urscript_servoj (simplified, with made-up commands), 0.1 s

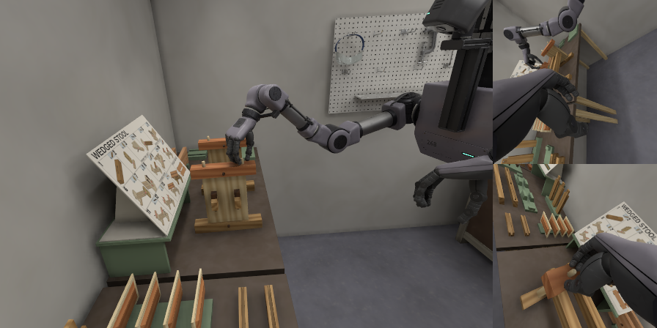R joints 73 0 60 16 -95 -19, 734 -219 1077, 4 3 -100, 90 43 5, 26, tips 15 24 125, 22 65 125, 5 66 125, -11 40 66, -27 38 59. L joints 40 42 140 92 -108 -13, 411 234 1074, 25 3 -97, -24 97 -3, 57, tips 15 -11 124, 24 -82 126, 5 -82 126, -14 -83 121, -36 -83 109. Torso joints 506. Base. Camera 950 564 1416, -26 -88 -40, -95 30 -5
right: servoj([1.2664, 0.0004, 1.0414, 0.2878, -1.6642, -0.3231])
right: rq_move(185)
right: set_thumb([0.015, 0.024, 0.125])
right: set_index([0.022, 0.065, 0.125])
right: set_middle([0.005, 0.066, 0.125])
right: set_ring([-0.011, 0.040, 0.066])
right: set_little([-0.027, 0.038, 0.059])
left: servoj([0.6925, 0.7325, 2.4400, 1.6009, -1.8820, -0.2272])
left: rq_move(104)
left: set_thumb([0.015, -0.011, 0.124])
left: set_index([0.024, -0.082, 0.126])
left: set_middle([0.005, -0.082, 0.126])
left: set_ring([-0.014, -0.083, 0.121])
left: set_little([-0.036, -0.083, 0.109])
set_torso([0.506])
set_base([0.000, 0.000, 0.0000])

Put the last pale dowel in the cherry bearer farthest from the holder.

right: servoj([1.2969, 0.0015, 1.0290, 0.2896, -1.6789, -0.3191])
right: rq_move(188)
right: set_thumb([0.015, 0.025, 0.125])
right: set_index([0.023, 0.065, 0.125])
right: set_middle([0.005, 0.065, 0.125])
right: set_ring([-0.012, 0.040, 0.066])
left: servoj([0.6934, 0.7307, 2.4393, 1.6002, -1.8835, -0.2272])
left: set_index([0.024, -0.083, 0.126])
left: set_middle([0.005, -0.083, 0.126])
left: set_ring([-0.014, -0.082, 0.121])
left: set_little([-0.035, -0.082, 0.109])
